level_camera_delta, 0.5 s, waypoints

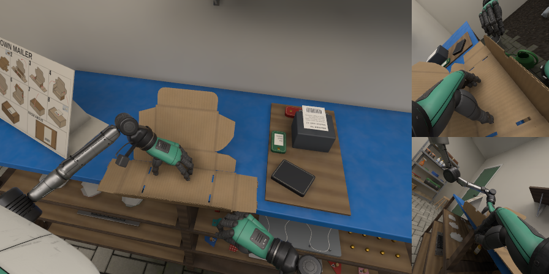R 39 690 278, -59 70 40, -59 -71 38, 0, tips 14 39 124, 21 48 125, 4 49 125, -12 51 122, -28 53 110. L -107 697 469, 1 100 1, -99 1 15, 86, tips 15 3 125, 21 -99 126, 4 -96 125, -13 -100 122, -28 -100 105. Base. Camera 1513, 0 74 67, 100 0 0

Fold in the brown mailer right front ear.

R490500600499476500500t501504499i500502500m500500500r500500500l500500500 L497518500498499500502t500501500i500500500m500497501r500500500 B500500500
